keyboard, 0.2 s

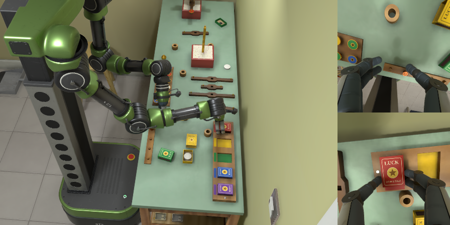R 248 1461 1110, 19 98 -2, -8 -1 -100, 47, tips 0 -34 146, 12 31 146, -12 31 146. L -30 1417 1164, 0 100 0, 10 0 -99, 52, tips 0 35 145, 12 -34 147, -12 -34 147. Base. Camera 2259, 0 77 63, 100 0 0

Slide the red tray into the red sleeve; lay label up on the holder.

R> r32 z7 thumb 0 -3 -1 index 0 3 0 middle 0 3 0 L> x1
